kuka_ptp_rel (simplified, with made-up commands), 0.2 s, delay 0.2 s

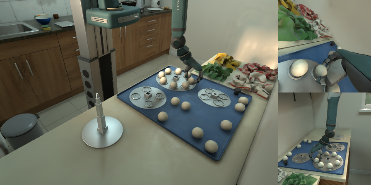R joints -5 62 111 -30 0, 570 64 32, 0 0 -100, 100 10 0, 35, tips 15 21 124, 21 72 126, 4 70 125. Torso joints 827. Base. Camera 701 -770 494, -40 70 -59, 85 52 3

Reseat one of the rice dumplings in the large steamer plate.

PTP_REL {A1 0.04, A2 -0.02, A3 0.06, A4 -0.05, A5 -0.04}
GRIP(17.9)
SET_middle({middle_x 0.0, middle_y 0.4, middle_z 1.0})
